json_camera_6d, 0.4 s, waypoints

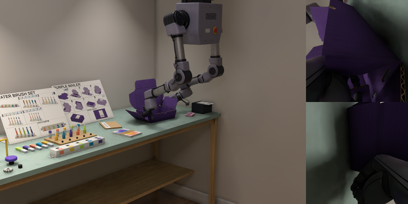R 81 57 3127, -64 56 53, -56 13 -82, 0, tips 15 49 119, 21 55 124, 5 51 124, -11 51 122, -29 52 110. L -72 96 2911, -65 44 61, -59 20 -78, 0, tips 15 -32 111, 21 -45 107, 5 -45 63, -12 -43 55, -28 -40 51. Base. Camera 693, 0 -98 -19
{"right": {"position": [0.081, 0.057, 3.127], "rotation": [0.525, 0.820, -0.228, -0.563, 0.133, -0.816], "gripper": 0.000, "thumb": [0.015, 0.049, 0.119], "index": [0.021, 0.055, 0.124], "middle": [0.005, 0.051, 0.124], "ring": [-0.011, 0.051, 0.122], "little": [-0.029, 0.052, 0.110]}, "left": {"position": [-0.072, 0.096, 2.911], "rotation": [0.469, 0.874, -0.128, -0.593, 0.204, -0.779], "gripper": 0.000, "thumb": [0.015, -0.032, 0.111], "index": [0.021, -0.045, 0.107], "middle": [0.005, -0.045, 0.063], "ring": [-0.012, -0.043, 0.055], "little": [-0.028, -0.040, 0.051]}, "base": [0.000, 0.000, 0.000]}

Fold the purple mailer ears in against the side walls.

{"right": {"position": [0.094, 0.050, 3.123], "rotation": [0.494, 0.814, -0.305, -0.620, 0.083, -0.780], "gripper": 0.004, "thumb": [0.014, 0.037, 0.122], "index": [0.021, 0.059, 0.126], "middle": [0.005, 0.053, 0.125], "ring": [-0.011, 0.051, 0.122], "little": [-0.030, 0.053, 0.110]}, "left": {"position": [-0.071, 0.099, 2.911], "rotation": [0.455, 0.881, -0.129, -0.600, 0.197, -0.775], "gripper": 0.000, "thumb": [0.021, -0.065, 0.088], "index": [0.020, -0.027, 0.092], "middle": [0.005, -0.045, 0.063], "ring": [-0.012, -0.043, 0.055], "little": [-0.027, -0.040, 0.051]}, "base": [0.000, 0.000, 0.000]}
